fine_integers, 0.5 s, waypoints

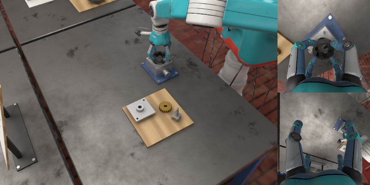R 487 -155 334, 0 0 -100, 0 100 0, 126, tips 0 -73 123, 72 0 123, 0 72 123, -72 0 123. L 399 5 88, 0 1 -100, 40 -92 -1, 52, tips 0 31 123, 33 0 123, 0 -34 123, -32 0 123. Camera 626 788 800, -10 -64 -76, -98 21 -4
48744,-15534,33365,-3,-31395,-2,12610,0,-7254,12322,7236,0,12329,0,7237,12328,-7237,0,12328,39861,467,8842,-30643,-6420,23,5218,0,3136,12261,3331,0,12276,0,-3422,12312,-3245,0,12292

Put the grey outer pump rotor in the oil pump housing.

48765,-15499,33405,-3,-31406,-2,12610,0,-7253,12323,7235,0,12329,0,7235,12329,-7235,0,12329,39904,445,7559,-30737,-6400,-170,3721,0,1760,11780,1331,0,11601,0,-1288,11624,-1284,0,11604
